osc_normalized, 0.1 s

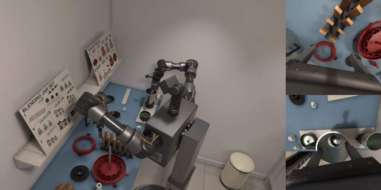R 452 -474 194, 15 9 -98, 49 -87 -1, 73. L 480 160 202, 0 0 -100, -71 71 0, 110. Base. Camera -281 976 1364, 39 -70 -60, -83 -55 10

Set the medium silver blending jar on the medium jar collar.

[0.004, -0.022, -0.036, -0.007, -0.008, -0.020, -0.99, 0.000, 0.000, 0.000, 0.000, 0.000, 0.000, -1.00, 0.000, 0.000, 0.000]
